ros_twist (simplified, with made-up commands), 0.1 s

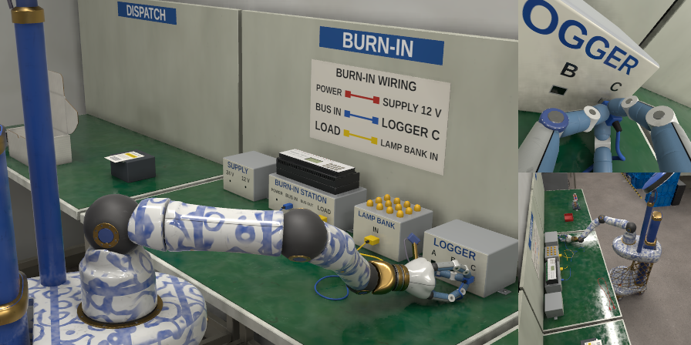R 831 58 842, 99 -4 -13, -2 -100 8, 3, tips 0 -3 142, 11 6 145, -12 4 145. Base. Camera -26 -1254 1572, 26 92 -30, 96 -27 0

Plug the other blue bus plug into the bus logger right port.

twist: {linear: {x: 0.014, y: 0.006, z: 0.000}, angular: {x: 0.00, y: 0.00, z: 0.00}}
gripper: {position: 0.001}
thumb: {thumb_x: 0.000, thumb_y: 0.000, thumb_z: 0.000}
index: {index_x: 0.000, index_y: 0.000, index_z: 0.000}
middle: {middle_x: 0.000, middle_y: 0.000, middle_z: 0.000}
cmd_vel: {linear: {x: 0.000, y: 0.000}, angular: {z: 0.00}}
